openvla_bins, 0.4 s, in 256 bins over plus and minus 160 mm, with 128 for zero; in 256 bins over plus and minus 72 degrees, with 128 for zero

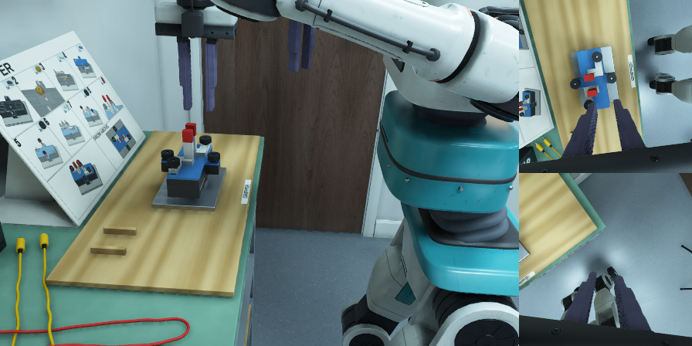R 94 -252 1080, -3 89 45, 74 -28 61, 31. L -108 -125 826, -4 89 46, 100 7 -6, 29. Base. Camera 469, 3 -89 -45

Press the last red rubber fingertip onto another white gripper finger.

128 128 128 128 128 128 63 154 148 76 128 128 128 57 128 128 128
